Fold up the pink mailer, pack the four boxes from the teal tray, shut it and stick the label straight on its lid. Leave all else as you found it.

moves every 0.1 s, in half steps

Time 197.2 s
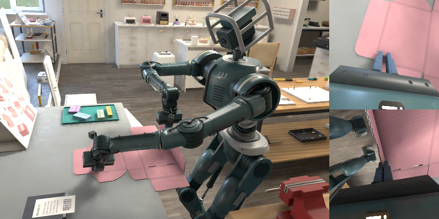C523 R510659541499600501404499472003e482598610 L437666483473580553594509534011e525608458

R496464496499500496500 L501530499
R489430491499500493500
R478414488499500493500
R468414486500500494500
R454420483499500496500 L500530500
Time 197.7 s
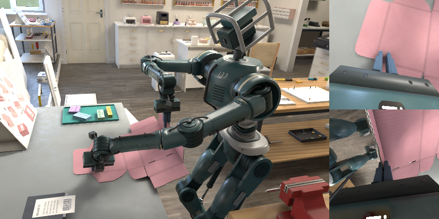C523 R507642539504600502404504472003e481590610 L437666483473580554594509533011e525609459

R443426480500502497500
R429434477499502499500
R419446472
R412458470499500501500e502470484
R408466472499500499500
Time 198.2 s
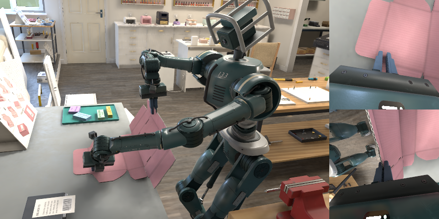C523 R491625534508600503405509472003e482581607 L437666483473580554594509534011e525609459

R403478470499502499500
R403492470
R403504470499502501500
R402516471499502499500
R405530472499500499500
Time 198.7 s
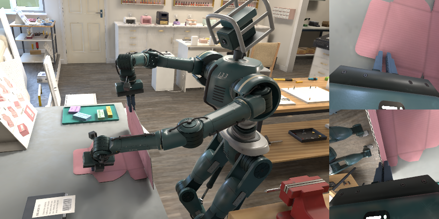C523 R467622527513599504405513472003e482580595 L437666483473580554594509534011e525609459

R409542473499500499500
R416552475499502499500
R426552479500502500500
R471524492498502507500e502498490
R518488505495502513500e486484552
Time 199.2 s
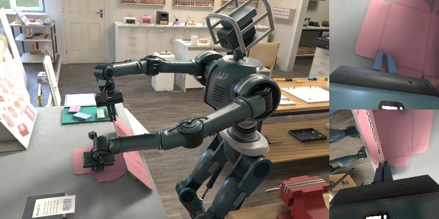C523 R451631522514599504405515472003e485584582 L437666483473580554594508534011e525609459

R549466514494500517500
R563466518495500518500
R572470521494500520500
R579478522494500520500
R581486522494500520500
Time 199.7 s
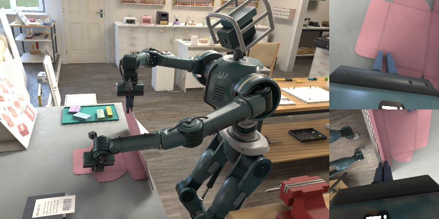C523 R468623528496600499404496472003e482579602 L437666483473580554594509534011e525609459

R581496522494500517500e503482544
R581506522495500515500e503486533 L503520494
R583516521495500515500 L506494478
R581526522498500507500 L511468454497500500503
R577542521505500487500 L519452433499500501503e520468451
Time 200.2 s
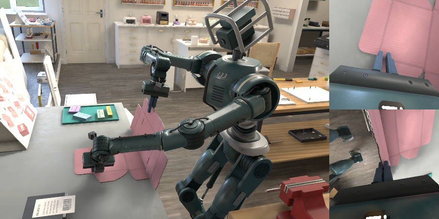C523 R490625534481598495406481473003e482577610 L438663478474580553594508533013e527607454

R564560519509500469500 L524454423500500500494
R542576513513500455500 L521464417
R524584508514500448500 L523466413500500500491
R508586503516500447500 L525466416
R497588500516500447500 L531466427497502497500
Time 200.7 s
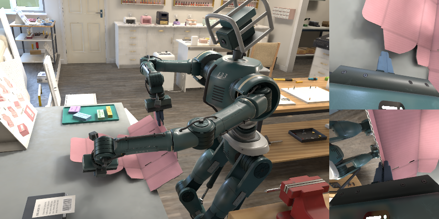C523 R501644537520598506406521473003e481592609 L445652456473580553594509534000e532601445

R490590498514500448500 L542468455493502493500
R486580497514500454500e508556465 L556472486489502491500
R489556497513500458500 L570472516483504488500e563472438
R489532497511500459500 L580474535479506484500e560464450
R490518498511500459500 L582474544479506484500e551464461
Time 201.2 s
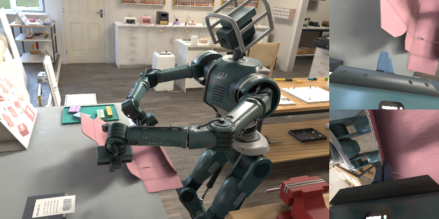C523 R498661536560578518425563478003e484607599 L461644454483589543595504530000e546594431

R493510498506500475500 L571478538482504487500
R503500500497500511500 L539488521490502493500
R510494502489500541500
R513492505484500550500 L501500501500502497500
R513492505484500550500
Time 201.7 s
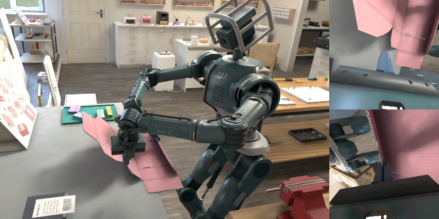C523 R499661537549586514417551476003e483605603 L471641459489593536596500528000e551590428

R514492503486500549500
R514494503486500549500 L497502500
R515498505487500551500e495466518
R515500505487500551500
R517500506487500551500
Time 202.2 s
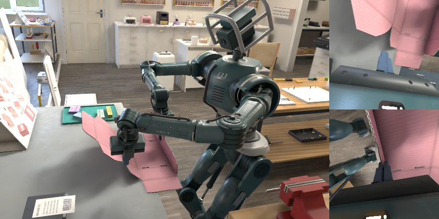C523 R503660538502600500404502472003e482597610 L471641459490593536596500528000e550591428

R517502506487500548500
R517504506489498549500
R514502503490498542500
R508500500494500522500
hold
